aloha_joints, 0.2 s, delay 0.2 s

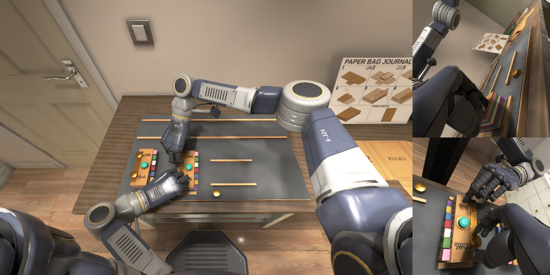R joints -3 84 -96 57 125 -87 -101, 400 86 965, 0 1 -100, -92 39 0, 26, tips 15 26 125, 24 67 125, 7 67 125, -10 40 66, -21 39 59. L joints 72 -45 -22 127 58 -106 -118, 302 69 946, 53 -40 -75, -25 77 -59, 0, tips 21 -44 81, 17 -51 125, 6 -44 74, -10 -40 66, -22 -39 59. Torso joints 627. Base. Head 0 54. Camera 105 0 1478, 59 0 -81, 0 -100 0
[1.257, -0.782, -0.388, 2.216, 1.019, -1.851, -2.066, 0.00, 0.021, -0.044, 0.081, 0.017, -0.051, 0.125, 0.006, -0.044, 0.074, -0.010, -0.040, 0.066, -0.022, -0.039, 0.059, -0.056, 1.461, -1.677, 0.987, 2.181, -1.520, -1.758, 0.27, 0.015, 0.026, 0.125, 0.024, 0.067, 0.125, 0.007, 0.067, 0.125, -0.010, 0.040, 0.066, -0.021, 0.039, 0.059, 0.627, 0.000, 0.000, 0.000, -0.001, 0.944]

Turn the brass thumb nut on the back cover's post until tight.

[1.257, -0.782, -0.393, 2.209, 1.010, -1.844, -2.068, 0.00, 0.022, -0.044, 0.081, 0.016, -0.053, 0.125, 0.006, -0.043, 0.074, -0.010, -0.040, 0.067, -0.022, -0.038, 0.060, -0.368, 1.482, -1.765, 0.672, 2.056, -1.896, -2.467, 0.26, 0.015, 0.027, 0.125, 0.024, 0.067, 0.125, 0.007, 0.066, 0.125, -0.010, 0.040, 0.066, -0.021, 0.039, 0.059, 0.626, 0.000, 0.000, 0.000, -0.001, 0.944]
